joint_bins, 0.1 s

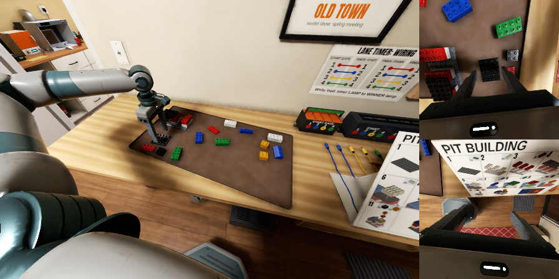R joints -6 118 23 118 -58 89 -144, 415 -436 254, 0 0 -100, 0 -100 0, 128. L joints 109 74 -110 119 94 -86 -38, 479 433 47, 1 0 -100, -99 -13 -1, 72. Torso joints 653. Base. Head 23 46. Camera 128 32 500, 64 27 -72, 39 -92 0

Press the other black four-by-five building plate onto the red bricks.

128 128 128 128 128 128 128 255 128 128 128 128 128 128 128 144 128 128 128 128 128 128
